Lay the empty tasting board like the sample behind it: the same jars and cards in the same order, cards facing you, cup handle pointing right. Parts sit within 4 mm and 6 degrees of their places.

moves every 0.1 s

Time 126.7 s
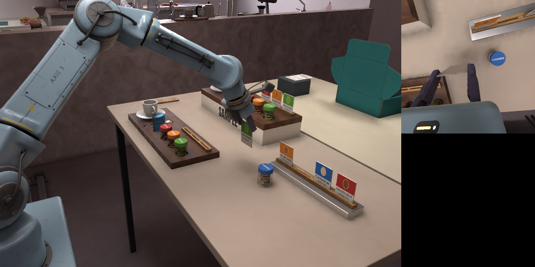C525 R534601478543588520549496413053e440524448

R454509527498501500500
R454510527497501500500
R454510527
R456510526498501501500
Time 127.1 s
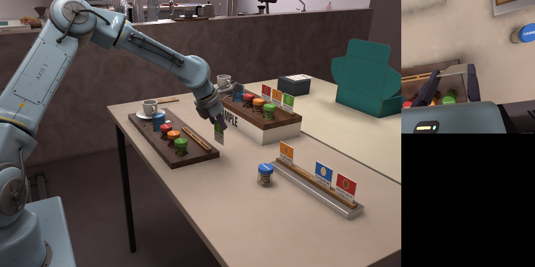C525 R514605490543589516547493412053e423525455

R463507522e464512517
R473505516499501500500e469514515
R486503509e482509509
R496501503499500500500
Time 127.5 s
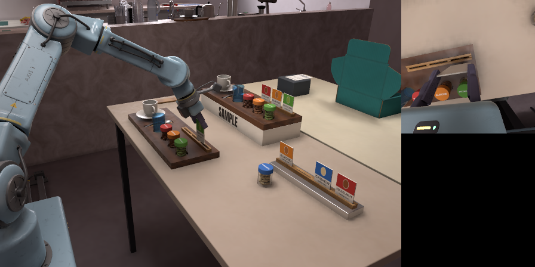C525 R501607497543589514546492412053e410530461

R500500500
hold
R501501500
R506504502501500499500
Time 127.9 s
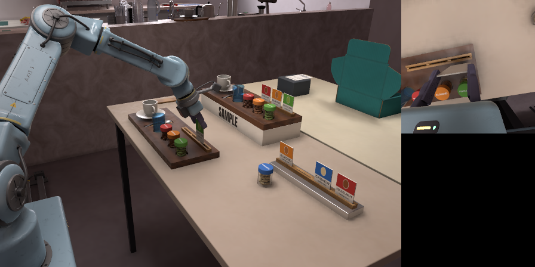C525 R501607497543589514547491412053e410530462

R511508504501500498500
R509510504
R503510502
R499506501
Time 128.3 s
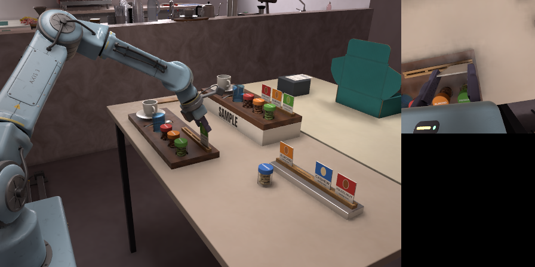C525 R504611499545588515546491412053e413533463

R499503502
R501504501501500503500
R503507499502500506500
R504507498503500508500
